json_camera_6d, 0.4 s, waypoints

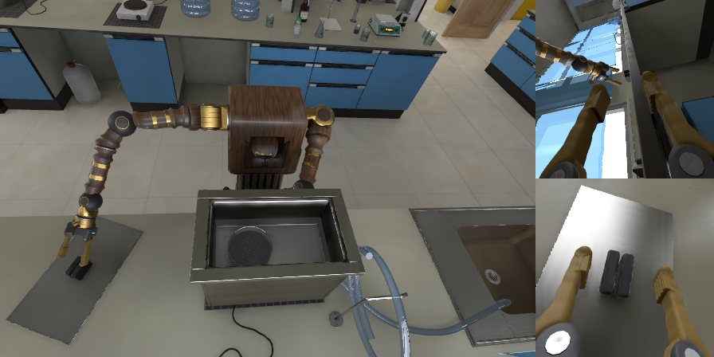R -692 281 945, -29 96 -2, -95 -28 10, 76. L -294 120 1237, -96 14 -22, -10 61 79, 41. Camera 1080, 10 -61 -79
{"right": {"position": [-0.692, 0.281, 0.945], "rotation": [-0.087, -0.052, -0.995, -0.954, -0.283, 0.098], "gripper": 0.076}, "left": {"position": [-0.294, 0.120, 1.237], "rotation": [-0.246, -0.782, 0.572, -0.096, 0.607, 0.789], "gripper": 0.041}}

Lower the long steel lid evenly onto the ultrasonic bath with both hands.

{"right": {"position": [-0.702, 0.337, 0.982], "rotation": [-0.090, -0.050, -0.995, -0.955, -0.280, 0.100], "gripper": 0.064}, "left": {"position": [-0.294, 0.121, 1.237], "rotation": [-0.246, -0.783, 0.572, -0.096, 0.607, 0.789], "gripper": 0.041}}
